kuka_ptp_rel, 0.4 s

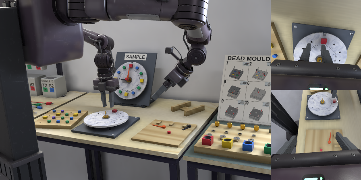R joints 80 61 -102 95 -61 37 13, 411 -190 189, -28 64 -72, 92 40 0, 110. L joints 74 37 -105 103 -67 -19 -5, 399 137 80, 1 0 -100, 36 -93 0, 28. Torso joints 886. Base. Camera -530 -1083 571, 65 71 -27, 73 -68 -7

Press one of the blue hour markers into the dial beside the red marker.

R: PTP_REL {A1 -0.02, A2 -0.09, A3 -0.06, A4 -0.20, A5 0.00, A6 0.09, A7 -0.12}
L: PTP_REL {A1 -3.32, A2 15.57, A3 -0.75, A4 13.63, A5 1.96, A6 -5.98, A7 9.73}
